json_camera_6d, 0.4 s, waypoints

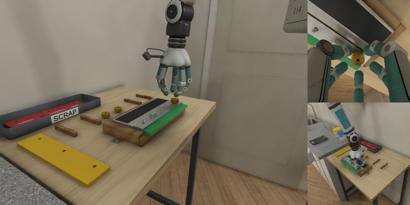R 66 -43 650, -6 94 35, 74 -20 65, 42, tips 0 -29 146, 27 -10 147, 17 23 146, -17 23 146, -28 -9 146. Base. Camera 258, 3 -95 -32
{"arm": {"position": [0.066, -0.043, 0.650], "rotation": [-0.675, -0.294, 0.677, 0.736, -0.196, 0.649], "gripper": 0.042, "thumb": [0.000, -0.029, 0.146], "index": [0.027, -0.010, 0.147], "middle": [0.017, 0.023, 0.146], "ring": [-0.017, 0.023, 0.146], "little": [-0.028, -0.009, 0.146]}, "base": [0.000, 0.000, 0.000]}

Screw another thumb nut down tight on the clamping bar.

{"arm": {"position": [-0.008, -0.052, 0.651], "rotation": [-0.988, -0.148, -0.051, 0.016, -0.416, 0.909], "gripper": 0.042, "thumb": [0.000, -0.029, 0.146], "index": [0.027, -0.010, 0.146], "middle": [0.018, 0.023, 0.146], "ring": [-0.016, 0.023, 0.146], "little": [-0.027, -0.008, 0.146]}, "base": [0.000, 0.000, 0.000]}
